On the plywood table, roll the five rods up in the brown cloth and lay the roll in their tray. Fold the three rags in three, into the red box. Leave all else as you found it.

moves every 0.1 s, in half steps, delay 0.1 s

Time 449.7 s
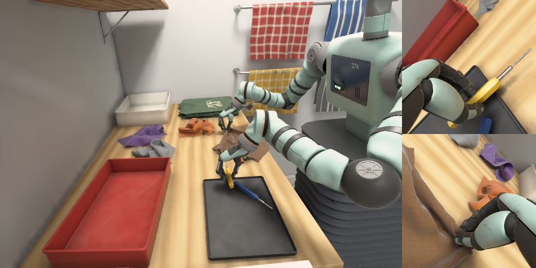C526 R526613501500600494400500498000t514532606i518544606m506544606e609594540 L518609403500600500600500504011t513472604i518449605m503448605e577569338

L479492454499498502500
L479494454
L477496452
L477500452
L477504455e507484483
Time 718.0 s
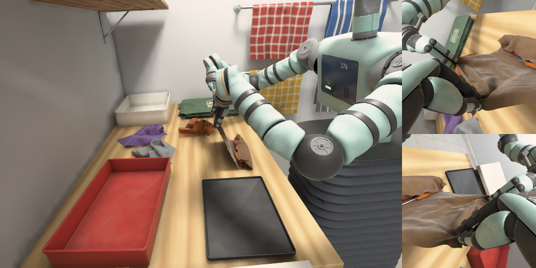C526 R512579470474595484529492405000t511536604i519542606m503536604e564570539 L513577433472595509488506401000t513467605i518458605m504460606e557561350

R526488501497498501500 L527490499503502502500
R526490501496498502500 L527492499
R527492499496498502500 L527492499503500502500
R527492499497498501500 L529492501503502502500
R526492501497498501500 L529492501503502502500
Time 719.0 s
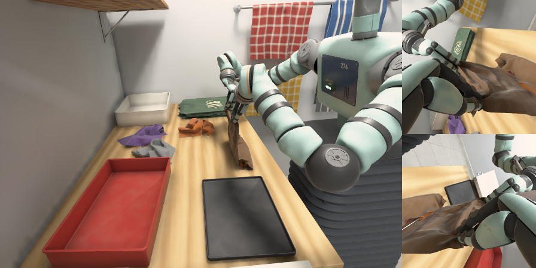C526 R526576471471593478531487406000t511536604i519542606m503536604e573573545 L528574434468593515486511402000t513467605i518458605m504460605e562564344

R526500501497498501500 L529500501503502502500
R526500501 L529500501e511516498
R527500499497500501500 L527500499502502501500
R526500501496500502500 L527500499
R526502501 L529502501502500501500
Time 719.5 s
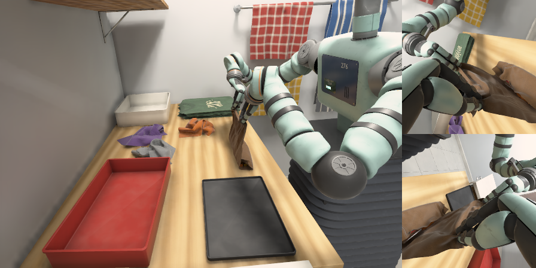C526 R533577471470592475532485406000t511536604i519542606m503536604e579575548 L535575434466593517484512402000t513467605i518458605m504460605e565567342

R526502501497498501500 L529502501503502502500
R527502499497498501500 L527502499
R527502499497498501500 L526502498502500501500
R522500500 L522502500502500501500
R514500500499500502500 L516500501
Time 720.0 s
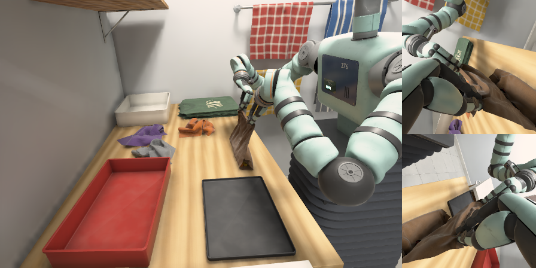C526 R540578472470591472533483407000t511536604i519542606m503536604e585578550 L542576434465592519484514402000t513467605i518458605m504460605e567570340

hold
R503498499 L504498498
hold
hold
R508500498 L507500500502500501500
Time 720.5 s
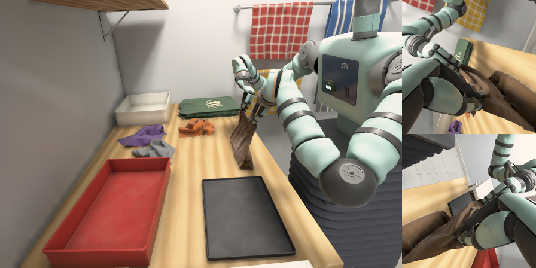C526 R541578472469591472533483407000t511536604i519542606m503536604e587578550 L543576434465592519484514402000t513467605i518458605m504460605e568570340

R514504500 L514504500
R519506501e515516496 L520508499502502501500
R522508500497498501500e521518495 L522510500
R523508499 L523512502502500501500
R524510500 L524512500503500502500
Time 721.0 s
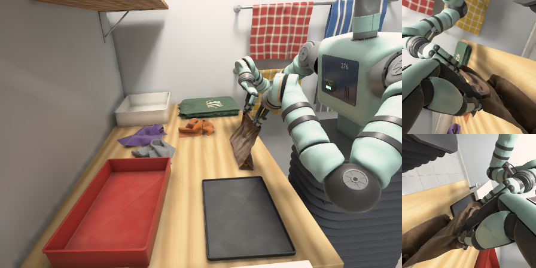C526 R545580472469590471534482408000t511536604i519542606m503536604e591581550 L548579435464591521483515403000t513467605i518458605m504460605e570573340

R526512501499500502500 L524512500
R524510500497498501500 L523512499
R522510500 L522514500502502501500
R520512502 L522516500
R522514500499500502500 L520514499e523524502
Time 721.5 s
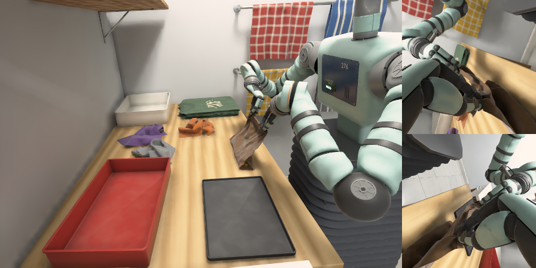C526 R551584473469590469535481408000t511536604i519542606m503536604e598584550 L553583435463590523482517403000t513467605i518458605m504460605e575578339

R521514498 L520514499502500501500e522524503
R520514499 L522516500e520518499
R519516501 L519516501499500502500e519516501
R519516501 L519516501e520516502
R519516501501500503500 L519518501e523518499
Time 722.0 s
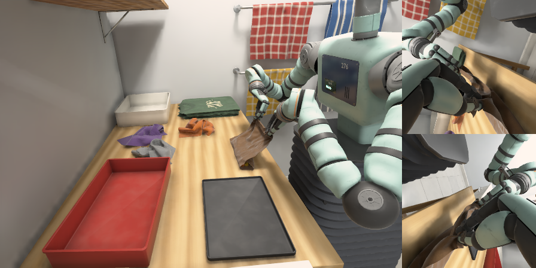C526 R556589473468589469535480408000t511536604i519542606m503536604e606587549 L558588435462590523482517403000t513467605i518458605m504460606e581583339

R517518500 L517520500e523518499
R516518499 L516520499501500503500e523516499
R514518500 L514520500
R513520499 L513522499
R513520499e529514483 L513522499
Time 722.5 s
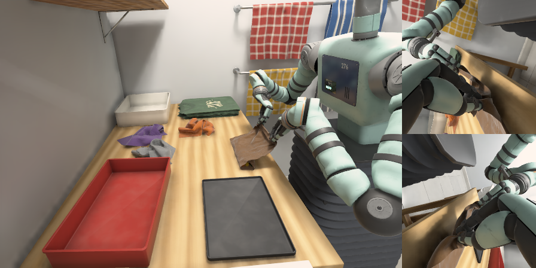C526 R560595473467589469535481408000t511536604i519542606m503536604e615590547 L562595435461589523481517403000t513467605i518458605m504460606e588588339

R512520501e527514482 L512522501
R510522500e524510487 L510522500
R507522500 L507522500
R507520500 L507522500
R507520500 L507522500
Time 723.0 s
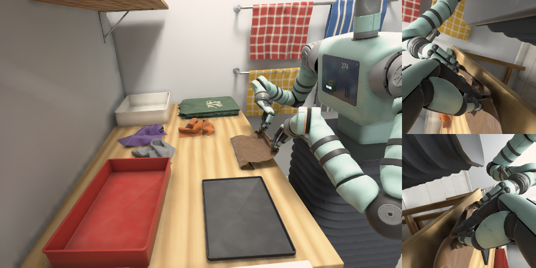C526 R562602473467589469535481408000t511536604i519542606m503536604e622593543 L565602436461589523481517403000t513467605i518458605m504460606e595591339

R507516500 L506518499
R506510499 L506510499
hold
hold
hold
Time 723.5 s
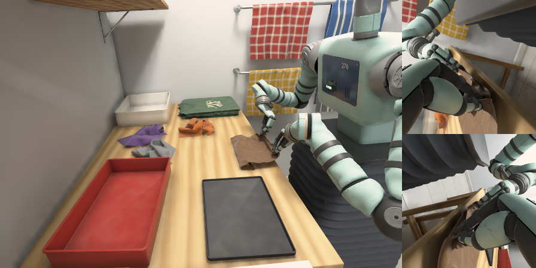C526 R563605473467589469535481408000t511536604i519542606m503536604e625594542 L566605435461589523481517403000t513467605i518458605m504460606e598593338

hold
hold
hold
hold
hold
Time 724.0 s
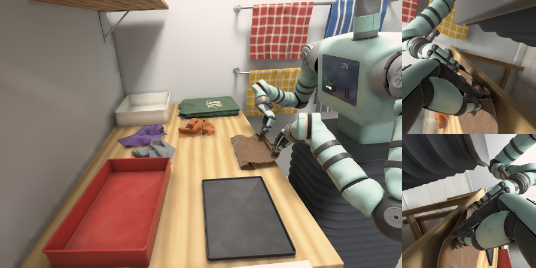C526 R563605473467589469535481408000t511536604i519542606m503536604e625594542 L566605435461589523481517403000t513467605i518458605m504460606e598593338

hold
hold
hold
hold
hold
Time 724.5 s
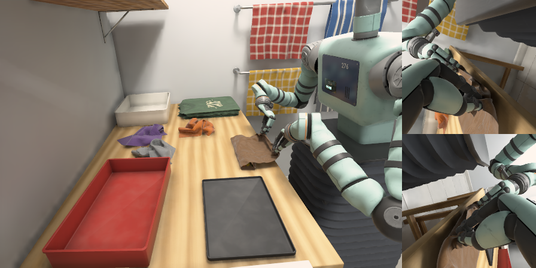C526 R563605473467589469535481408000t511536604i519542606m503536604e625594542 L566605435461589523481517403000t513467605i518458605m504460606e598593338

hold
R503498499499500502500
hold
hold
hold
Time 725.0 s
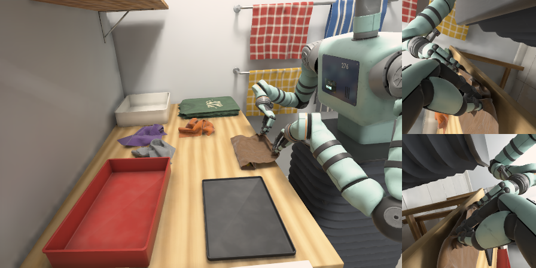C526 R563605473467589468535480408000t511536604i519542606m503536604e626594541 L566605435461589523481517403000t513467605i518458605m504460606e598593338

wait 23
R500502500 L500504500
R500508500 L500508500
R500512500 L501512498
R498514499 L499516497498500499500
R498512499 L498512499
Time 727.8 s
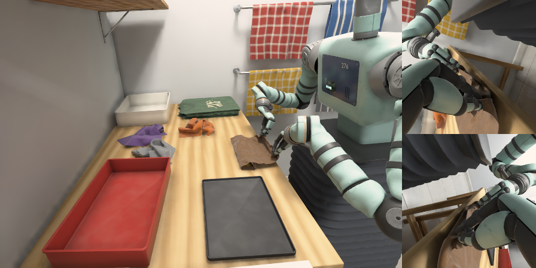C526 R563608473467589468535480408000t511536604i519542606m503536604e627595541 L565608435462589523481517403000t513467605i518458605m504460606e599593338

R500508500 L500506500
R501502498501502503500
R503498499 L503500499
R503498499500500500500
hold
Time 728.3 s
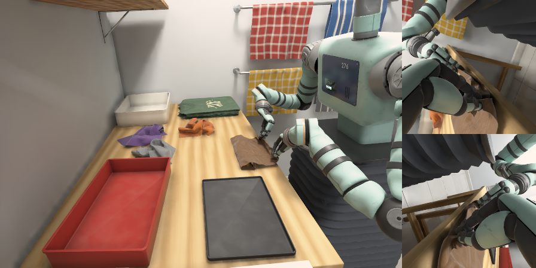C526 R563610473465588469535481408000t511536604i519542606m503536604e628595539 L565610435462590523481517403000t513467605i518458605m504460606e600593338

hold
Rt505525487i497481490m501495496 Lt503471486i498518491m500509495
Rt503512494i498493496m500505500 Lt502485493i499506497m500499498
Rt502489500i499513501m499520502 Lt500507499i500488500m499487500
Rt502478501i500520500m498528503 Lt500520500i500479500m499478501
Rt502475501i500520500m499521502 Lt500522500m499481500
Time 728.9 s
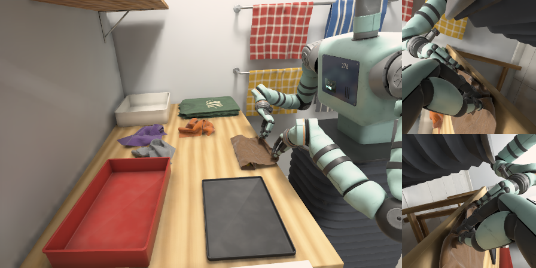C526 R563610473466589468535481408000t511536603i518546606m503542604e628595539 L565610435462590523481517403000t513467604i518456605m504456605e600593338

Rt500484500i500514499m501513499 Lt500515500i500485500m499486500
Rt500494500i500506500 Li500494499
Rt500499500i500502500 Li500497500m500497500
hold
hold
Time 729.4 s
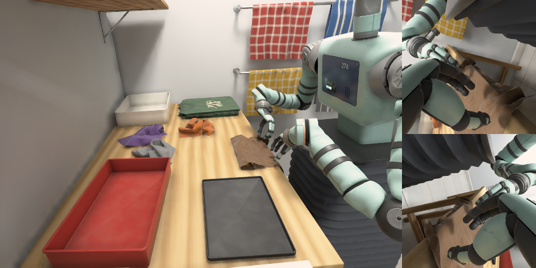C526 R563610473466589468535481408040t513513605i518566606m503565605e628595539 L565610435462590523481517403040t513487605i518435605m503435606e600593338

Ri500499500
hold
hold
hold
hold
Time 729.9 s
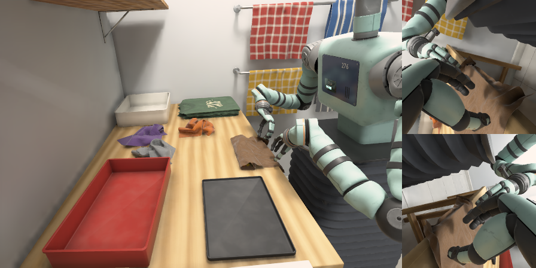C526 R563610473466589468535481408040t513513605i518565606m503566605e628595539 L565610435462590523481517403040t513487605i518434606m503435606e600593338

hold
hold
hold
hold
R499490502 L499490497
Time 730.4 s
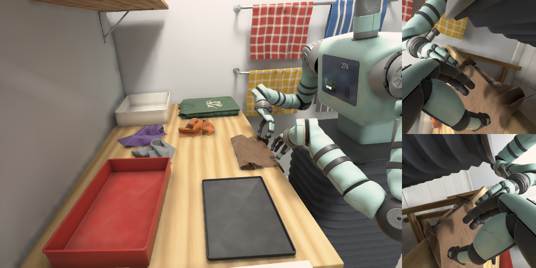C526 R563610473466589468535481408040t513513605i518565606m503566605e628595539 L565610435462590523481517403040t513487605i518434606m503435606e600593338

R498482503501500498500e483498507 L496482495498498499500
R497476505502500497500e476494513 L495476494498498496500
R493472507503500495500e469488520 L494472491
R493470507505502496500 L494470491498498496500
R494470505502502497500 L494470491e477488498
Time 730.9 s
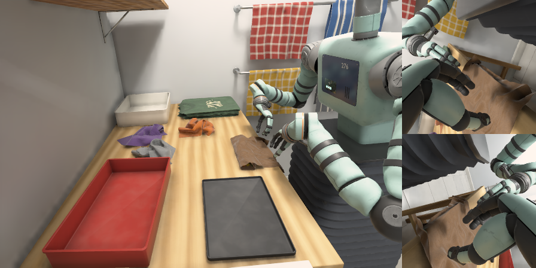C526 R561605475468590471534482408040t513513605i518565606m503566605e623594542 L564605434464591521483516403040t513487605i518434606m503435606e596591337

R495474504502500497500 L496474495499500497500e483492500
R496482502 L498482496
R499490502 L499490497
hold
hold
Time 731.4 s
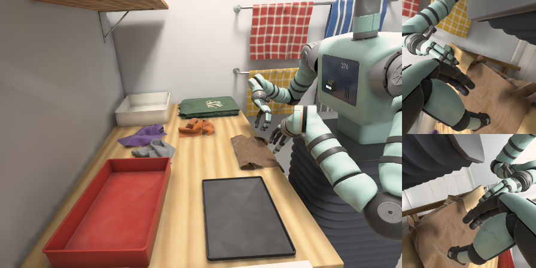C526 R560600476470591472533483407040t513513605i518565606m503566605e617591546 L562600433466592520484515403040t513487605i518434606m503435606e592589337

hold
R497496501501508496500t500497500i500503500m500502501 L497496501501492496500t500502500i500498500m500498500
R493494500500516490500t500492500i500508500m500508501 L493494500501484491500t500507500i500493500m500492500
R488494499498522489500t500487500i500514500m500513500 L488492499502478490500t500513500i500487500m500487500
R486492500497528486500t500483500i500517500m500516500 L486492500505472486500t500517500i500484500m500483500
R484490501499532484500t500483499i500514499m500517500e493504495 L483492500506468485500t500517498i500486499m500483499
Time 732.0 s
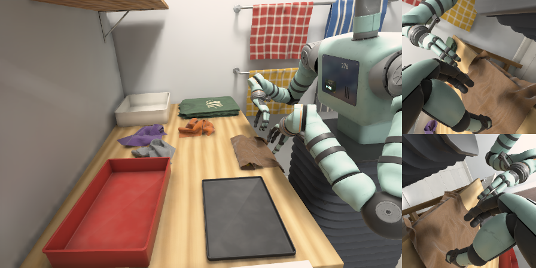C526 R558600476473593475522480404054t513506605i518573606m503573606e617591547 L561600433469593518495517402054t512494605i518427606m503427606e592590338

R483490500500532483500i500509498e492506494 L483492500505468486500
R484490499499532484500m500506499 L483490500505470486500i500495499
R486492500499532484500 L484490501506470485500i500497499m500498500
R486492500499530484500 L486492500504470483500
R483492500499530484500i500503499 L486492500503470485500
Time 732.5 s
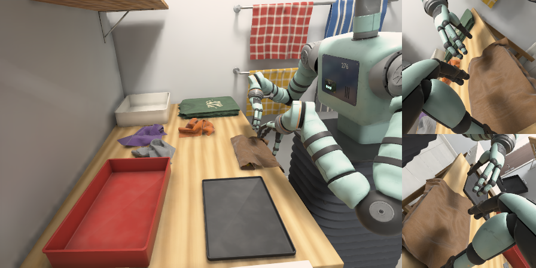C526 R553598476481596481488479403081t513490603i518586605m503590605e615591546 L556598433479597515527520406081t512510603i518411604m503411605e592592343

R483492500499532484500 L483492500505468486500
R486492500499532484500 L483494500505468486500e502514526
R487494498499530484500 L486496500505470486500e501514527
R487496498499530484500e486506493 L487496501506470485500
R487498498499532484500 L484496501505470486500
